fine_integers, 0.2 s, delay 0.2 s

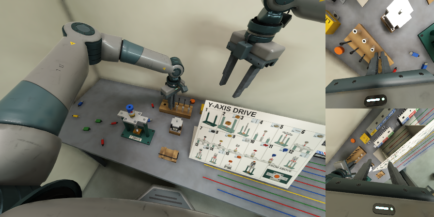R 505 -179 1107, 0 0 -100, -87 -50 0, 61. L 617 32 843, 0 0 -100, -75 66 0, 11. Base. Head 9 50. Camera 132 11 1397, 63 10 -77, 15 -99 0
50474,-17942,110723,-27195,15723,-5,6059,61660,3171,84304,12897,-28632,-39,1060,0,0,0,1513,8721

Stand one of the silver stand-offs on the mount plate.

50432,-17948,110694,-27204,15726,-8,6059,61606,3154,91930,12077,-28975,-67,9,4,5,-1,1513,8697
